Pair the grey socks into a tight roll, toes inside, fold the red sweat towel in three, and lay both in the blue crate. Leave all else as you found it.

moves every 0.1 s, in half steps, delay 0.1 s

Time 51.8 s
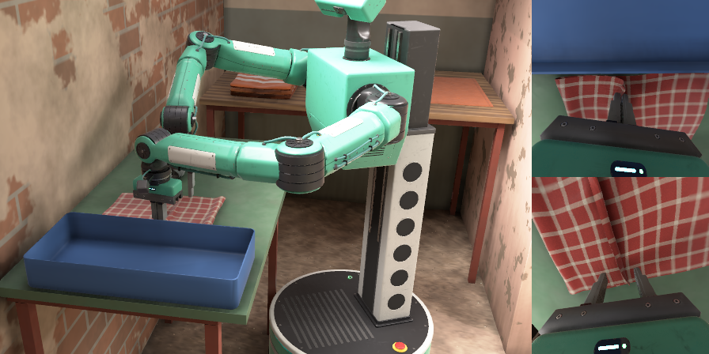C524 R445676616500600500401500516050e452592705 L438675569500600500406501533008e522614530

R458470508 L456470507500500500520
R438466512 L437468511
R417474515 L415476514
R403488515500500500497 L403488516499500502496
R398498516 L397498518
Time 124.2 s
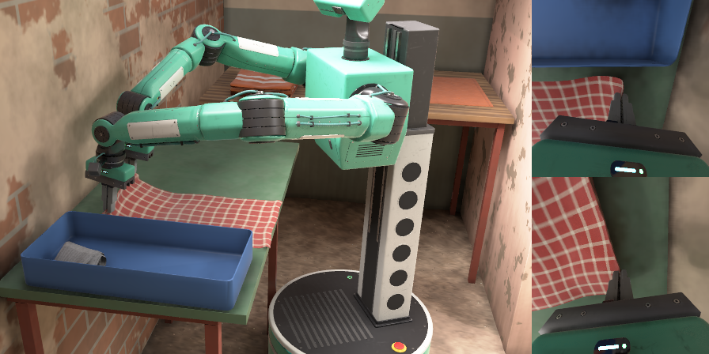C524 R408668616486599503402485516002e456587695 L403667575487599502406487533002e500597552

R455528509 L454528508
R465520507 L465522507499500502500
R477512506 L477514506
R489506504 L489506504
R496500503
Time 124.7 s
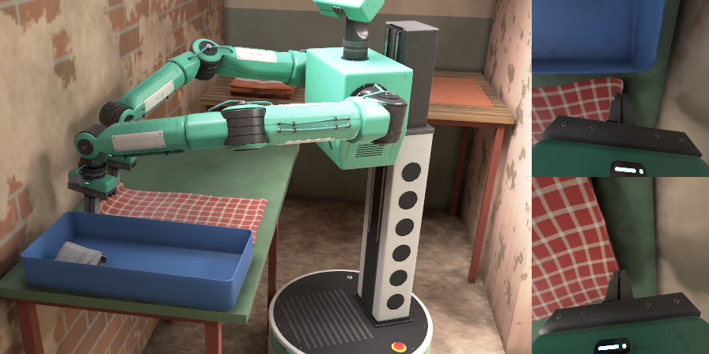C524 R397676617485599503402485516002e455597692 L392675577486599502406486533002e492606564

hold
hold
hold
R498496504500500500520 L497496501500500500520
R494496504500500500540 L494494504500500500540
R491496505500500500534 L491496505500500500536
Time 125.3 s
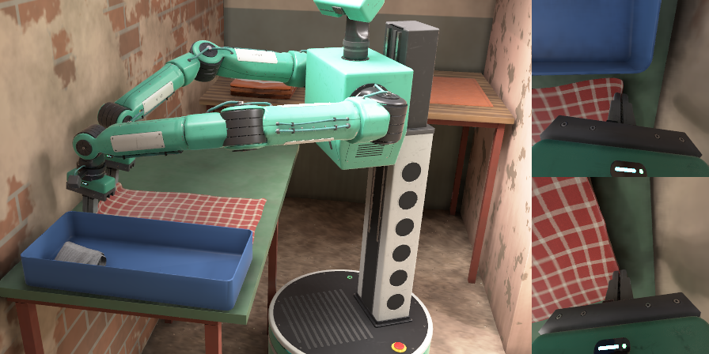C524 R396676617485599503402485516002e456598691 L391675577486599502407486533002e491606565

R494494504 L493494505
R498484504 L496484503
R505472503 L504470502
R515456505 L515456501498500499500
R530446508499500497500 L529446501497500496500
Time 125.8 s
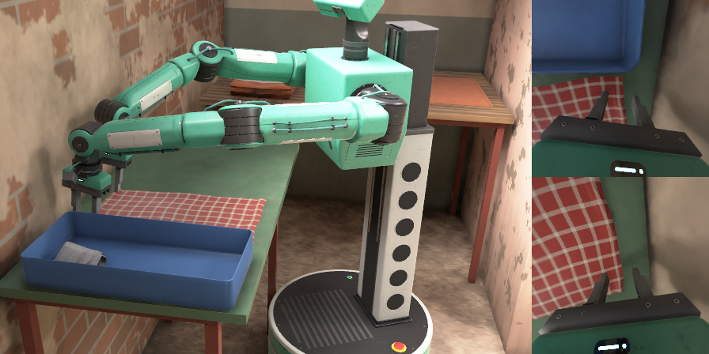C524 R394673618485599503402485515044e456597691 L389672577486599503406486532044e490606567

R559448516497500492500 L554448500497500492500
R589458524497500487500 L581458502499500488500
R610466530498500486500e497444556 L600466501499500484500e548454443
R621472526499500484500e501448552 L610470499499500484500
R629480515498500486500e505456536 L622480493499500488500
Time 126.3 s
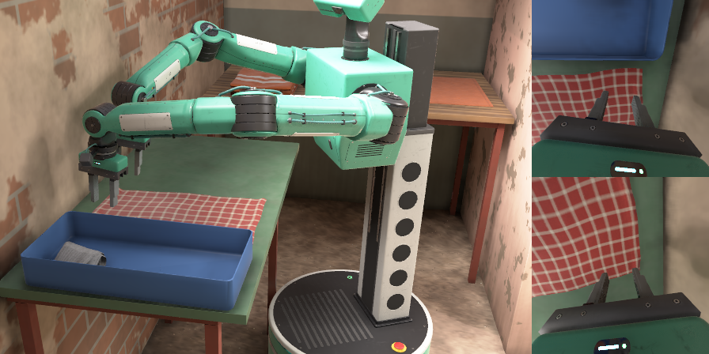C524 R411662621492600501402492516044e455583703 L405661577494600501406494533044e499594555

R633490501e512460517 L631488489499500493500
R637498490 L635494484500500496500
R642502483 L638496483
R640502483 L639498484
R636502483 L639500484
